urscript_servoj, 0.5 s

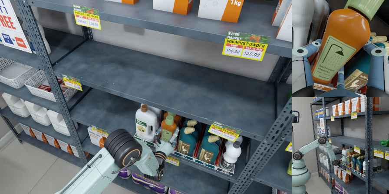R joints 27 52 107 -28 -76 101, 655 -214 137, 100 1 0, 1 -100 -3, 92, tips 0 -57 148, 45 28 147, -45 28 147. Torso joints 313. Base. Camera -39 -377 1071, 66 30 -69, 41 -91 0
servoj([0.4715, 0.9092, 1.8686, -0.4940, -1.3338, 1.7665])
rq_move(89)
set_thumb([0.000, -0.057, 0.148])
set_index([0.045, 0.028, 0.147])
set_middle([-0.045, 0.028, 0.147])
set_torso([0.313])
set_base([0.000, 0.000, 0.0000])

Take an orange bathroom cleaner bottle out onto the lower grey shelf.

servoj([0.4744, 0.8910, 1.8785, -0.4985, -1.3271, 1.7712])
rq_move(117)
set_thumb([0.000, -0.037, 0.143])
set_index([0.038, 0.019, 0.146])
set_middle([-0.038, 0.018, 0.146])
